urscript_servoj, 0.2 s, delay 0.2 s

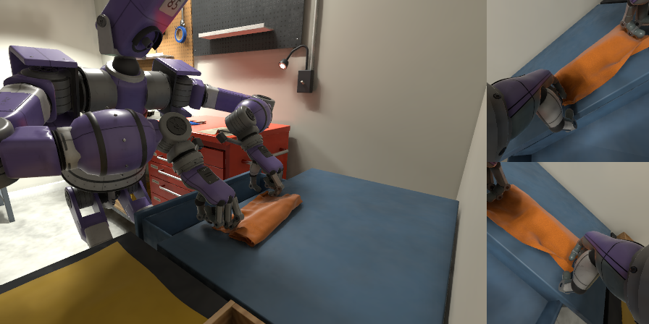R joints 103 36 -85 118 40 -80 73, 504 -35 863, -1 0 -100, 98 19 -1, 15, tips 17 26 106, 17 68 108, 6 44 74, -10 40 66. L joints 98 60 -81 130 39 -78 75, 476 173 863, 0 0 -100, -100 -1 0, 15, tips 17 -26 107, 17 -68 108, 6 -44 74, -10 -40 66. Torso joints 373. Base. Camera 865 -380 1156, -62 73 -28, 76 65 1
servoj([1.7997, 0.6217, -1.4860, 2.0606, 0.7012, -1.3961, 1.2774]) # right
rq_move(214) # right
set_thumb([0.017, 0.026, 0.106]) # right
set_index([0.017, 0.068, 0.108]) # right
set_middle([0.006, 0.044, 0.074]) # right
set_ring([-0.010, 0.040, 0.066]) # right
servoj([1.7171, 1.0397, -1.4216, 2.2755, 0.6839, -1.3613, 1.3062]) # left
rq_move(214) # left
set_thumb([0.017, -0.026, 0.107]) # left
set_index([0.017, -0.068, 0.108]) # left
set_middle([0.006, -0.044, 0.074]) # left
set_ring([-0.010, -0.040, 0.066]) # left
set_torso([0.373])
set_base([0.000, 0.000, 0.0000])

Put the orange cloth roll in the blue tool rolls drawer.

servoj([1.8352, 0.6693, -1.4469, 2.0798, 0.7669, -1.4024, 1.2325]) # right
set_ring([-0.010, 0.040, 0.065]) # right
servoj([1.7559, 1.0934, -1.3810, 2.2809, 0.7658, -1.3537, 1.2465]) # left
set_index([0.017, -0.069, 0.108]) # left
set_middle([0.006, -0.043, 0.074]) # left
